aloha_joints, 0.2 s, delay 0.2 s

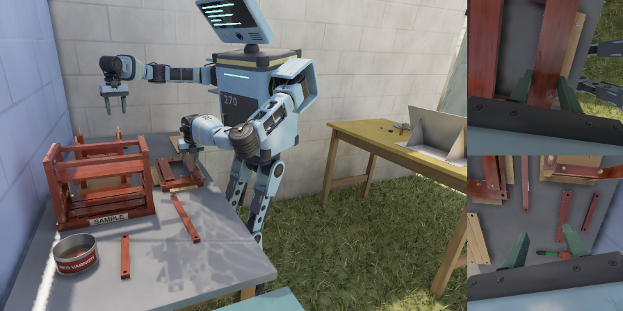R joints 95 47 -74 80 85 -102 123, 529 -343 1102, 1 0 -100, 100 -1 1, 56. L joints 70 11 -89 103 67 -78 -18, 308 -71 891, -8 -24 -97, -95 31 0, 42. Torso joints 512. Base. Camera 920 949 1402, -61 -70 -37, -77 64 4
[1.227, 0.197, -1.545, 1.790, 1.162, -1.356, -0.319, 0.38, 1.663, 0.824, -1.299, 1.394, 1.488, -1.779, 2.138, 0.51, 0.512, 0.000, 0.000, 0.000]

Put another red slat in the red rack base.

[1.230, 0.193, -1.539, 1.759, 1.172, -1.350, -0.346, 0.29, 1.663, 0.824, -1.299, 1.395, 1.488, -1.779, 2.138, 0.51, 0.512, 0.000, 0.000, 0.000]
